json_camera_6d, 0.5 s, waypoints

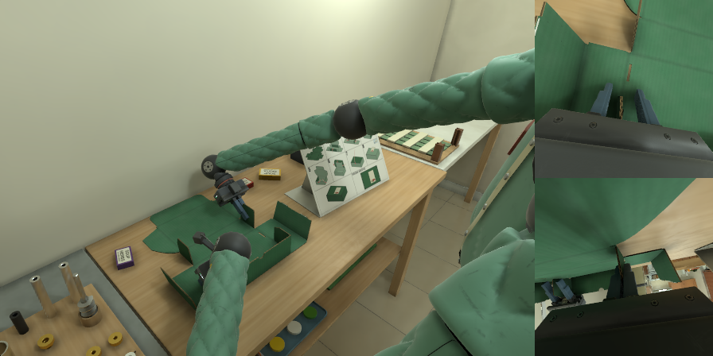R -70 127 1184, 57 80 -20, 71 -36 61, 2. L -161 274 970, -38 51 77, 72 -36 59, 40. Base. Camera 770, 2 -85 -53
{"right": {"position": [-0.070, 0.127, 1.184], "rotation": [-0.411, 0.487, 0.770, 0.712, -0.356, 0.605], "gripper": 0.002}, "left": {"position": [-0.161, 0.274, 0.970], "rotation": [-0.575, -0.786, 0.229, 0.722, -0.355, 0.593], "gripper": 0.040}, "base": [0.000, 0.000, 0.000]}

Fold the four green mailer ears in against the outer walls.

{"right": {"position": [-0.058, 0.123, 1.170], "rotation": [-0.586, 0.175, 0.791, 0.708, -0.363, 0.605], "gripper": 0.000}, "left": {"position": [-0.162, 0.276, 0.971], "rotation": [-0.571, -0.790, 0.221, 0.721, -0.355, 0.595], "gripper": 0.040}, "base": [0.000, 0.000, 0.000]}
